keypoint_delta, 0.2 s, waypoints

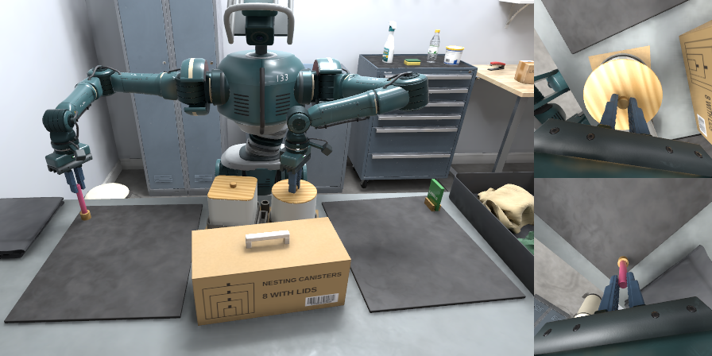R -561 573 953, 0 100 0, -47 0 -88, 15. L 83 561 940, -1 100 1, -47 0 -88, 19. Base. Camera 696, 0 49 87, 100 0 0

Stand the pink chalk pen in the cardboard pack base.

R499483501499500493505500503 L499499501499499494504499503 B500500500
